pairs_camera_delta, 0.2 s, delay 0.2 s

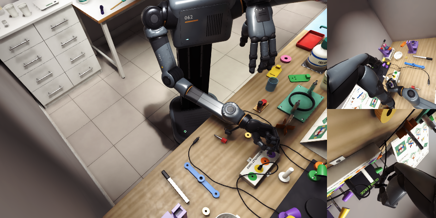R 417 159 821, 17 72 -67, 98 -4 20, 0, tips 16 36 107, 25 57 108, 6 45 64, -14 42 56. L 257 -161 645, 12 59 80, -11 -79 60, 96, tips 17 13 122, 29 -106 123, 6 -107 125, -18 -107 121. Base. Camera 911, -12 -59 -80

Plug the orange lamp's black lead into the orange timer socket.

R: position x=-4 y=+23 z=+2 rotation rx=+18.3 ry=+13.8 rz=-0.5 thumb thumb_x=+2 thumb_y=+10 thumb_z=-4 index index_x=-1 index_y=-9 index_z=-5 middle middle_x=+0 middle_y=+0 middle_z=+1 ring ring_x=+0 ring_y=+0 ring_z=+0 | L: position x=+0 y=+0 z=+0 | base forward=+0 left=+0 turn_left=+0.0
